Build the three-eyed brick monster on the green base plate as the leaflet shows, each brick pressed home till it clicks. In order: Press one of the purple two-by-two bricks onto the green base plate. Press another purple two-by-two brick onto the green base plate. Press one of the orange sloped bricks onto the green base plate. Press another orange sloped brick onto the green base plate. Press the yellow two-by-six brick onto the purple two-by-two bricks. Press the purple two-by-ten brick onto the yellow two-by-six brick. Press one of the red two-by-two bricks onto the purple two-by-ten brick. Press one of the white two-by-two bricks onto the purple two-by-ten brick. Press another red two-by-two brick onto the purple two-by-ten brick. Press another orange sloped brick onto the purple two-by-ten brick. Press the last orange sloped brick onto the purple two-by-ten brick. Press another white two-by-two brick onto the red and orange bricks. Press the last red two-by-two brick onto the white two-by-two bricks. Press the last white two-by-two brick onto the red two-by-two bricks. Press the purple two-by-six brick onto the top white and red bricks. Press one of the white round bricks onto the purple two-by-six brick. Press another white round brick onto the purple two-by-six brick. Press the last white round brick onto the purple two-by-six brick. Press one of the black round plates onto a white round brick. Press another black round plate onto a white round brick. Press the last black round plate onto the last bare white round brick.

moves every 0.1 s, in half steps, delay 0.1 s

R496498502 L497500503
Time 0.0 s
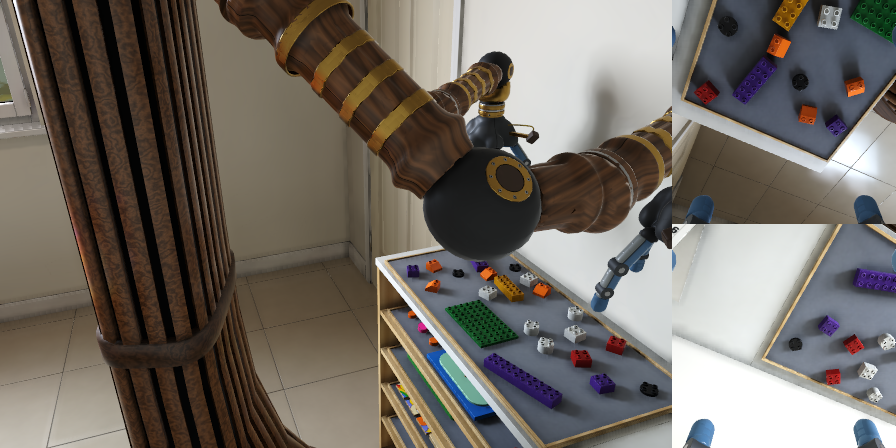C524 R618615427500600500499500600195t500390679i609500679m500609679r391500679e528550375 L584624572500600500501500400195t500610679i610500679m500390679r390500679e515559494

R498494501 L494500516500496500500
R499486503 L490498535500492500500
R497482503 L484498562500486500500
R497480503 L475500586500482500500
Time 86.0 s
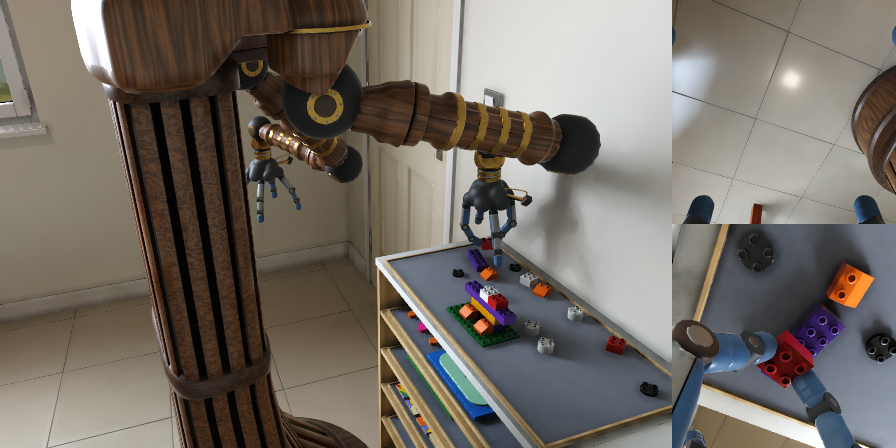C524 R591669582504600501400504500025t500479677i626500673m500523678r376500674e596571478 L427687705500600499599500490195t500610679i610500679m500390679r390500679e496624628

R468474394497482503500i498500501
R468474394497482503500
R468474394497482503500i500500499r494500496e501476410
R468474394498482505500i499500500e497472409
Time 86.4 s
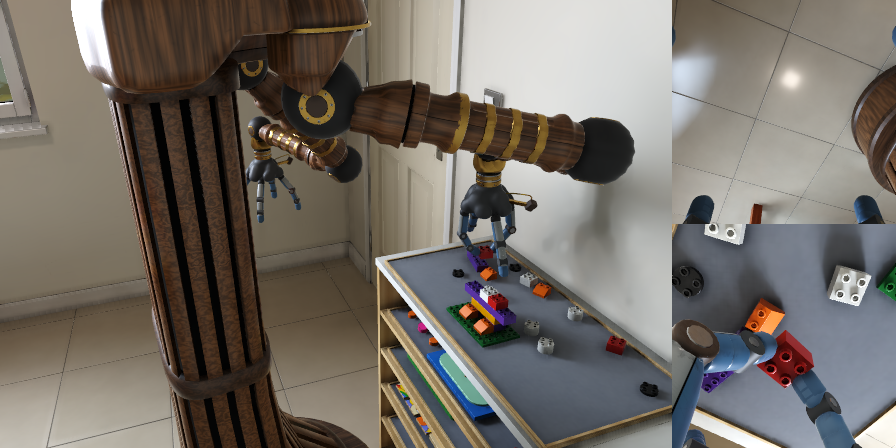C524 R584663559503600501401504486025t500479677i622500675m500523678r377500675e598566456 L427687705500600499599500490195t500610679i610500679m500390679r390500679e496624628

R468476394498482505500i498500501e492470409
R469486398497482503500t500524485i495500502
R471502401497482503500
R477518420497486503500
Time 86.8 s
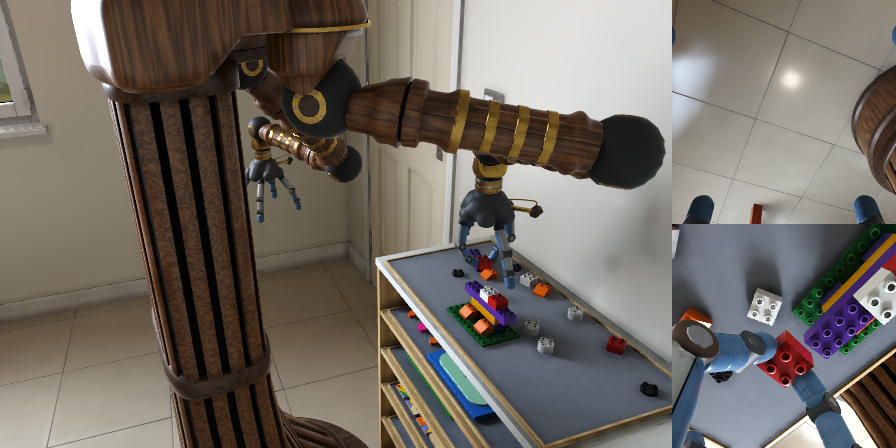C524 R577659537501600501404502473025t500479677i619500676m500523678r376500674e595561435 L427687705500600499599500490195t500610679i610500679m500390679r390500679e496624628

R484530450499492503500i497500501m501460472
R491526475
hold
hold
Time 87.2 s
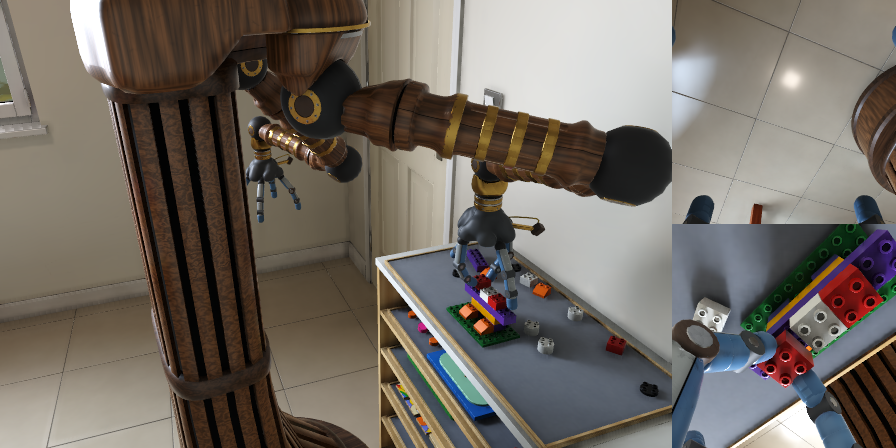C524 R574664528500600501405500467025t500479677i616500677m500523678r376500674e592563429 L427687705500600499599500490195t500610679i610500679m500390679r390500679e496624628

hold
hold
R500504496498500496500
R501506493
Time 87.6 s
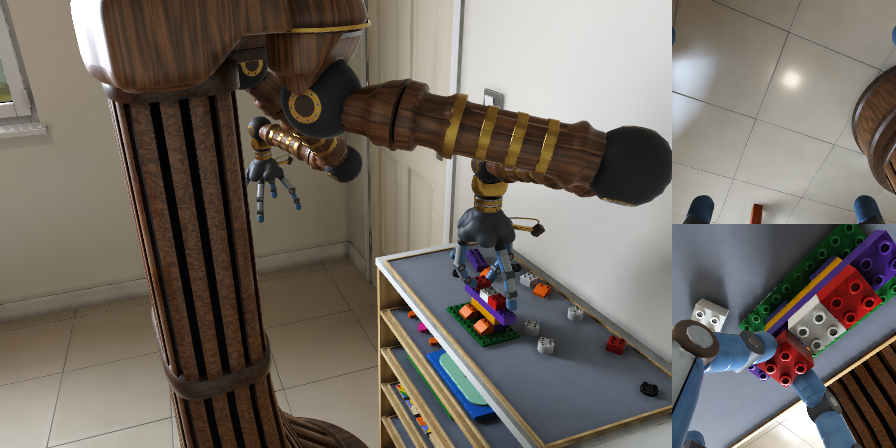C524 R574664528500600500405500468025t500479678i616500677m500523678r376500674e593563430 L427687705500600499599500490195t500610679i610500679m500390679r390500679e496624628

R500506496501500497500
hold
R497502497
hold
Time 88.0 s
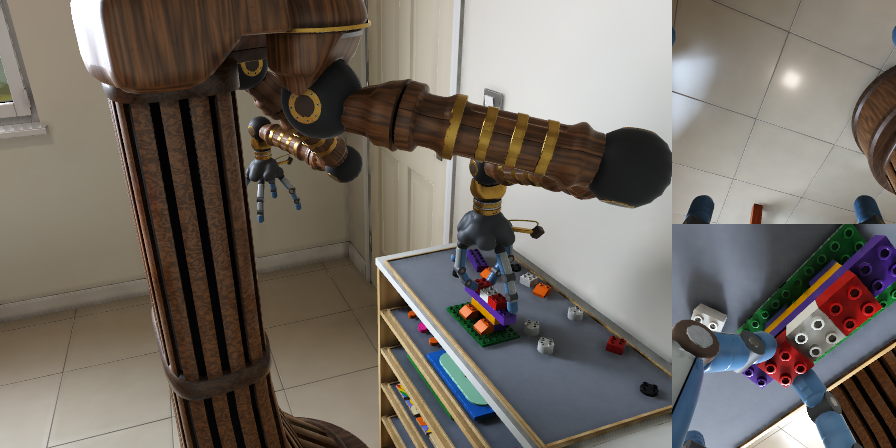C524 R575665527502600500405502468025t500479678i616500677m500523678r376500674e592563429 L427687705500600499599500490195t500610679i610500679m500390679r390500679e496624628

R499502498
R500504500m499460471
R499508498
R499512498
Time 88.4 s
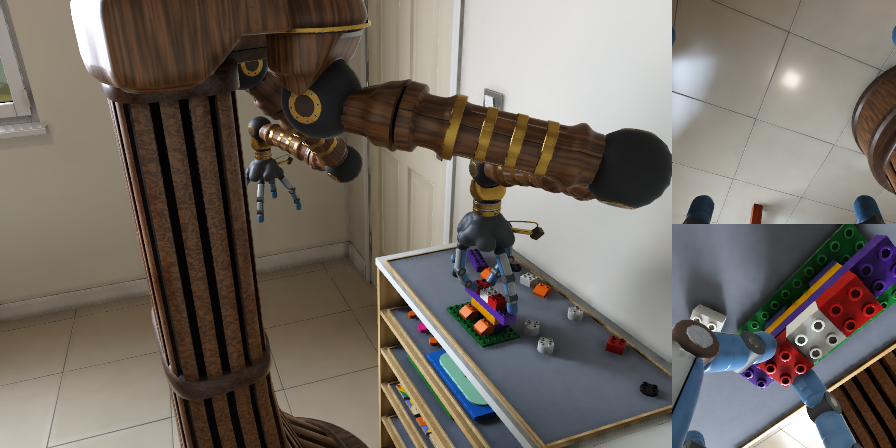C524 R575666527502600500405502468024t500479677i616500677m500523678r376500674e592564430 L427687705500600499599500490195t500610679i610500679m500390679r390500679e496624628

R499516498
R499516498m500461472
R499514498
Rt500525484m500462474
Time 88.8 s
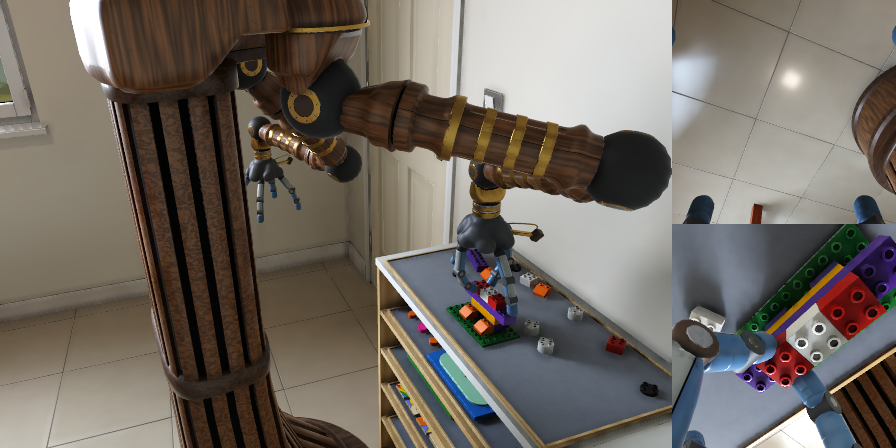C524 R575667527502600500405502468024t500479677i616500677m500523677r376500674e592565430 L427687705500600499599500490195t500610679i610500679m500390679r390500679e496624628

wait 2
R499506498t500513493m500479489r497500498
R499502498t500500501m500499500r499500500
R499502498t500499500m500501500
R499500498t500499500m500501500
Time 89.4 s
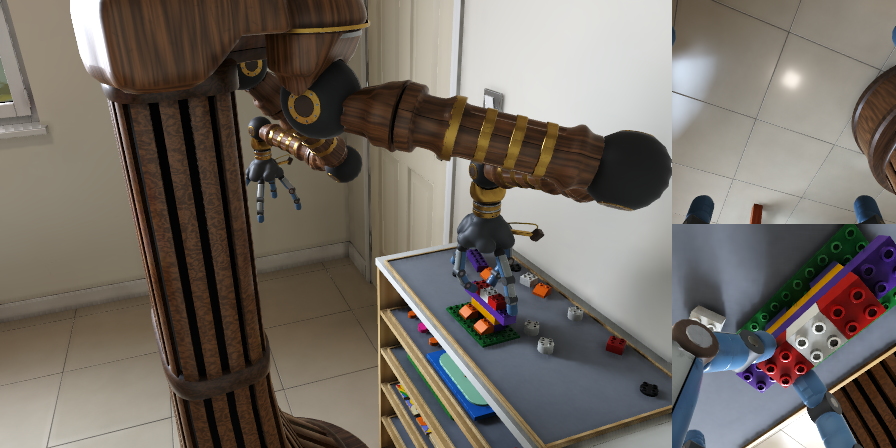C524 R575667527502600500405502468028t500477678i616500677m500525678r376500674e592565430 L427687705500600499599500490195t500610679i610500679m500390679r390500679e496624628

Rt500498499m500501499
R497494499t500497499i502500499m500501499
R499476498500504500500t500492500i514500493m500506500r490500493
R502456499499512503500t500493501i521500489m500507501r487500491
